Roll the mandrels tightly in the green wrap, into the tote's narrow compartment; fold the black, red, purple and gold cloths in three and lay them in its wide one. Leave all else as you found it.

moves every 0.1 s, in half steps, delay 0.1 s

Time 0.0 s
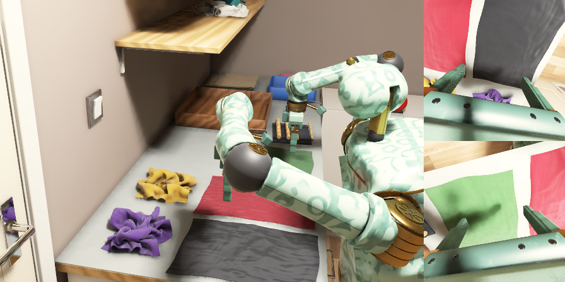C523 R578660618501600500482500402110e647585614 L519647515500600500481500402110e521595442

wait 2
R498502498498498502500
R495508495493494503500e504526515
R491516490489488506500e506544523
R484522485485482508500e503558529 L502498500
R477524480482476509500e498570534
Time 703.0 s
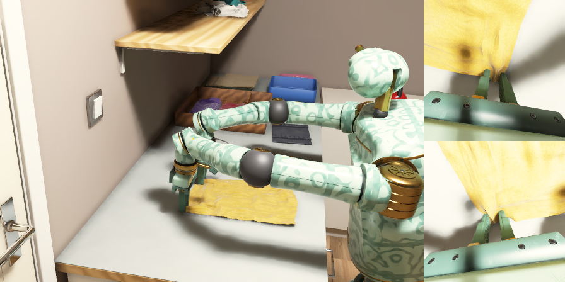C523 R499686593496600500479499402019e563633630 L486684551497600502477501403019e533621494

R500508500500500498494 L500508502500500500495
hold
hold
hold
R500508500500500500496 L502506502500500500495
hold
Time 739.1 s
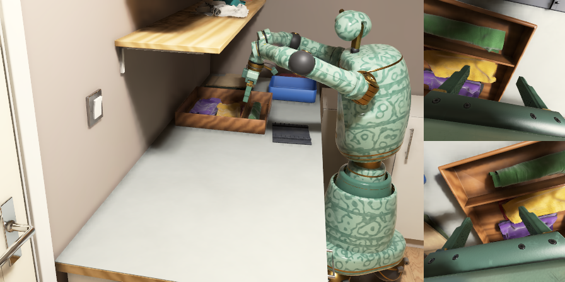C523 R558651789480598504481500402093e611610844 L546650726481598504481500402093e587594657

R577470502501500496500 L575470488
R568474503501500496508 L567474489501500496508
R554480503 L554480491
R540484501 L539484494
R522492500 L521490497
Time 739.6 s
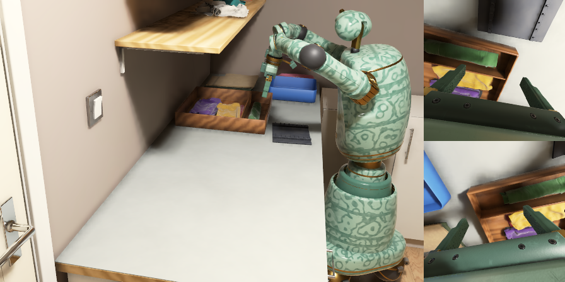C523 R577644790482598503481500402110e619601851 L565643723482598504482500402109e594588651

L508496499
hold
R500498500
R502498500500498500500
hold
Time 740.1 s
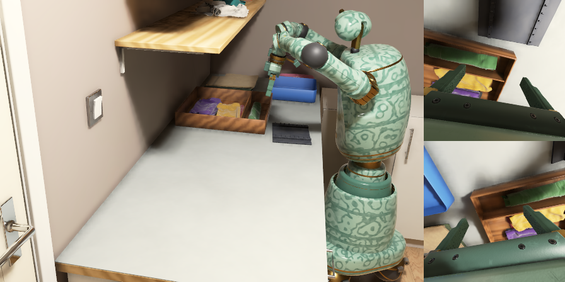C523 R580643790483599503481500402110e620600852 L567642723483598503481500402109e595586650

hold
hold
hold
hold
hold
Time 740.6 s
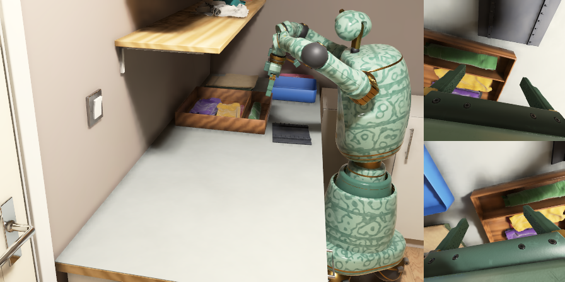C523 R580643790483599503482500402110e621600852 L567642723483598503481500402109e595586650

hold
hold
hold
hold
hold
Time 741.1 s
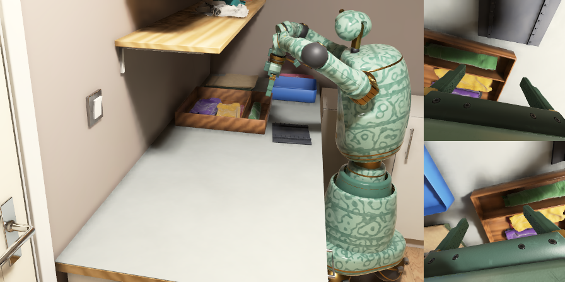C523 R580643790483599503482500402110e621600852 L567642723483598503481500402109e595586650

done
